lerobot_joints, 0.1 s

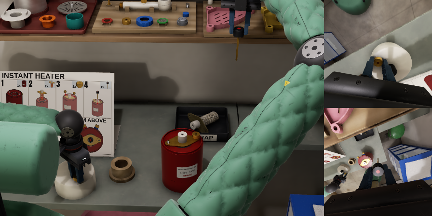R joints -44 142 51 73 -55 93 -156, 879 -374 526, 0 1 -100, 0 -100 -1, 30. L joints 92 41 -103 117 -95 79 42, 663 101 81, 0 0 -100, 57 82 0, 24. Torso joints 637. Camera -481 -396 1182, 81 15 -57, 17 -98 -2
{"right_j1.pos": -44.4, "right_j2.pos": 142.3, "right_j3.pos": 50.9, "right_j4.pos": 73.1, "right_j5.pos": -55.0, "right_j6.pos": 93.3, "right_j7.pos": -155.7, "right_grip.pos": 28, "left_j1.pos": 91.8, "left_j2.pos": 41.0, "left_j3.pos": -102.6, "left_j4.pos": 117.3, "left_j5.pos": -94.8, "left_j6.pos": 79.0, "left_j7.pos": 41.7, "left_grip.pos": 22, "t1.pos": 637.4}

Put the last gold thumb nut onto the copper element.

{"right_j1.pos": -44.4, "right_j2.pos": 142.3, "right_j3.pos": 50.9, "right_j4.pos": 73.1, "right_j5.pos": -55.0, "right_j6.pos": 93.3, "right_j7.pos": -155.7, "right_grip.pos": 0, "left_j1.pos": 92.3, "left_j2.pos": 41.1, "left_j3.pos": -102.0, "left_j4.pos": 117.5, "left_j5.pos": -93.9, "left_j6.pos": 79.8, "left_j7.pos": 45.1, "left_grip.pos": 0, "t1.pos": 637.6}
